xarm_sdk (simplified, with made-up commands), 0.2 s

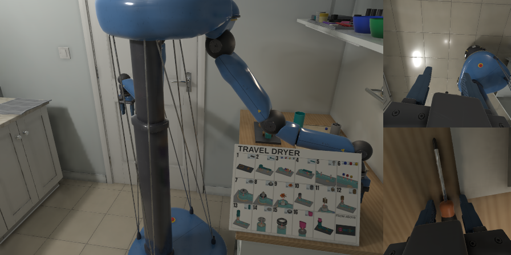R 281 -728 838, -9 -8 -99, -61 79 -1, 46. L 80 564 891, 0 0 -100, 50 -87 0, 56. Base. Camera -721 -939 1547, 61 67 -42, 74 -67 0
right.set_servo_cartesian([281.3, -728.1, 837.9, -179.6, -6.6, -142.7])
right.set_gripper_position(419)
left.set_servo_cartesian([79.8, 564.1, 890.9, -180.0, -0.3, 29.8])
left.set_gripper_position(510)
base.move(0.0, 0.0, 0.0)

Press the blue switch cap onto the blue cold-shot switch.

right.set_servo_cartesian([281.4, -728.1, 852.6, -179.5, -6.6, -142.7])
left.set_servo_cartesian([79.8, 564.0, 890.9, -180.0, -0.3, 29.8])
base.move(0.1, 0.0, 0.0)
